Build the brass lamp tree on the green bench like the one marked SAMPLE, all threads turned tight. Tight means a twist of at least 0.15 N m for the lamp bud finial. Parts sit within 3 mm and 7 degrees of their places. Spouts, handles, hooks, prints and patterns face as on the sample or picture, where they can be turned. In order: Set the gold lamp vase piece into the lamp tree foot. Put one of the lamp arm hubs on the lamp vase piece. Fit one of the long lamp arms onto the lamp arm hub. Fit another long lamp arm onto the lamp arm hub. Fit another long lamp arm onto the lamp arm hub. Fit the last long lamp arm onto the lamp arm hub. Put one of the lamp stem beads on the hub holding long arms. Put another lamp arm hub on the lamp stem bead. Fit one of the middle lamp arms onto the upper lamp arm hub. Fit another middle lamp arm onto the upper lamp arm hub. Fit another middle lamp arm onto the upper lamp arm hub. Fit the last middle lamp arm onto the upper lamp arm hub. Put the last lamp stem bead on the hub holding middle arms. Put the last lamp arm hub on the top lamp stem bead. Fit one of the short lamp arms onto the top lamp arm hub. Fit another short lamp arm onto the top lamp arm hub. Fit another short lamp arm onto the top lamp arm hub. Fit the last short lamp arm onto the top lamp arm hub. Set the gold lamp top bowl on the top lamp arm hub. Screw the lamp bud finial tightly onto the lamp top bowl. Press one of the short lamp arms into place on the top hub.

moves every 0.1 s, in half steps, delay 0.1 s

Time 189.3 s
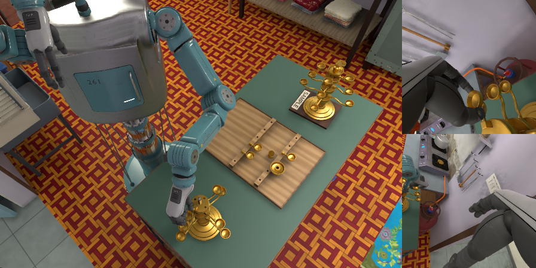C557 R406621380500600500515500401096t515488623i521606624m504606625e332587391 L475718316525596490544498590021t515479624i516431626m507455563e503691404

Lt500511500i500487500m500501506
Lt500507500m500500506
Lt500504500m499500506
Lt500503500m499500505
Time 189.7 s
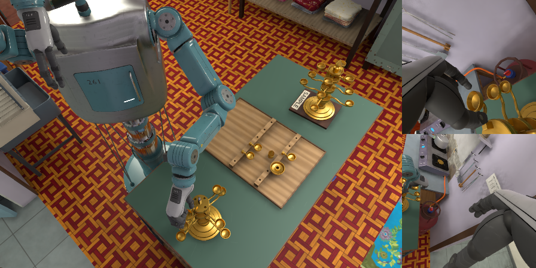C557 R406621380500600500515500401096t515488623i521606624m504606625e332587391 L475718316525596490544498590034t515487624i515418626m507456569e503691404

Lt500503500m500501504
L499494502t500504500m500500503
L498484501
L500474515500498500500t500502500m500500501
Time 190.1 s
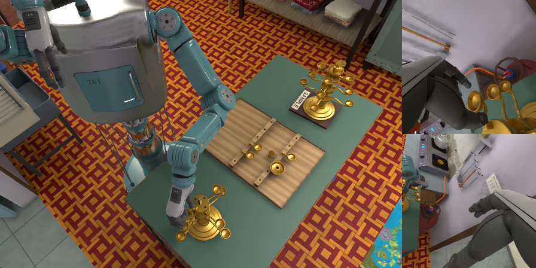C557 R406621380500600500515500401096t515488623i521606624m504606625e332587391 L475717316525596490544498590037t515489624i515418626m506456574e503691404

L503474538501496502500t500499500
L511480567503490505500
L521488588504486507500
L532496601506480510500
